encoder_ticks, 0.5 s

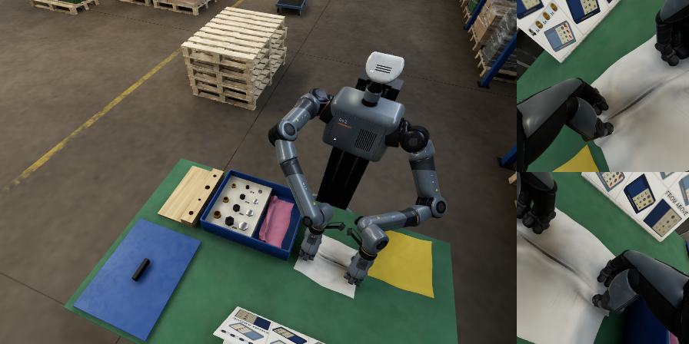R joints 94 27 -108 73 -96 49 -111, 560 40 863, -26 -1 -97, 96 5 -26, 26, tips 17 26 124, 25 68 124, 6 68 124, -14 68 121. L joints 22 42 -33 107 33 -83 45, 557 212 863, -27 -2 -96, -96 -5 27, 26, tips 17 -25 124, 25 -67 124, 6 -68 125, -15 -68 121. Torso joints 683. Base. Camera 1148 80 1985, -58 -31 -76, -51 86 3
3112,2360,823,2883,956,2610,784,26,17,26,124,25,68,124,6,68,124,-14,68,121,2304,2529,1671,3261,2423,1100,2564,26,17,-25,124,25,-67,124,6,-68,125,-15,-68,121,683,0,0,2048

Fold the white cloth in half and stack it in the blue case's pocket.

3109,2357,821,2880,953,2608,787,26,17,25,124,26,68,124,6,68,124,-15,68,121,2299,2527,1667,3257,2419,1108,2564,26,17,-25,124,25,-68,124,6,-68,125,-15,-68,121,683,0,0,2048
